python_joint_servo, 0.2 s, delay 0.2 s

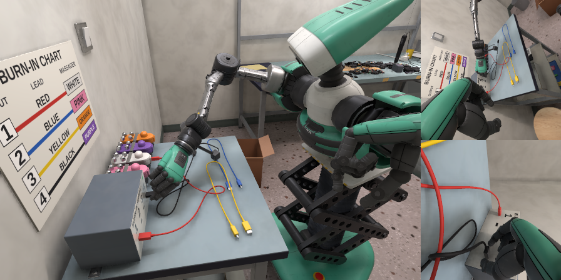R joints 126 16 -116 87 51 -26 8, 688 86 51, 76 -8 -65, 13 99 3, 14, tips 15 26 124, 15 68 125, 7 43 72, -10 40 65, -22 40 58. L joints 145 103 -78 114 122 -95 -54, 380 400 244, 40 13 -91, -34 94 -1, 14, tips 15 -27 124, 15 -68 126, 6 -44 74, -10 -41 66, -22 -39 60. Torso joints 119. Base. Camera 637 606 489, -19 -85 -49, -97 24 -4
right.servo_j([2.203, 0.274, -2.017, 1.517, 0.896, -0.459, 0.136])
right.gripper.move(0.014)
right.move_thumb(0.015, 0.026, 0.124)
right.move_index(0.015, 0.068, 0.125)
right.move_middle(0.007, 0.043, 0.072)
right.move_ring(-0.010, 0.040, 0.065)
right.move_little(-0.022, 0.040, 0.058)
left.servo_j([2.526, 1.796, -1.365, 1.987, 2.129, -1.663, -0.938])
left.gripper.move(0.014)
left.move_thumb(0.015, -0.027, 0.124)
left.move_index(0.015, -0.068, 0.126)
left.move_middle(0.006, -0.044, 0.074)
left.move_ring(-0.010, -0.041, 0.066)
left.move_little(-0.022, -0.039, 0.060)
torso.move(0.119)
base.move(0.000, 0.000, 0.000)

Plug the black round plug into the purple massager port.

right.servo_j([2.241, 0.279, -2.012, 1.536, 0.947, -0.472, 0.112])
right.gripper.move(0.015)
right.move_index(0.015, 0.067, 0.125)
right.move_middle(0.006, 0.044, 0.074)
right.move_little(-0.021, 0.039, 0.060)
left.move_index(0.015, -0.067, 0.126)
left.move_ring(-0.010, -0.041, 0.065)
left.move_little(-0.021, -0.039, 0.059)
